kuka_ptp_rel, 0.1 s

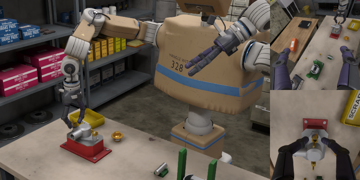R joints 110 20 -123 73 -70 24 -47, 481 -262 904, 0 0 -100, -99 -16 0, 31, tips 0 -24 146, 0 24 147. L joints 135 60 -75 130 -70 18 -146, 379 190 1219, 58 -52 -62, -76 -62 -20, 126, tips 0 75 146, 0 -74 147. Torso joints 469. Base. Camera 1113 687 1526, -66 -64 -40, -70 71 1

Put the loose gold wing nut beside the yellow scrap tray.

R: GRIP(31.5)
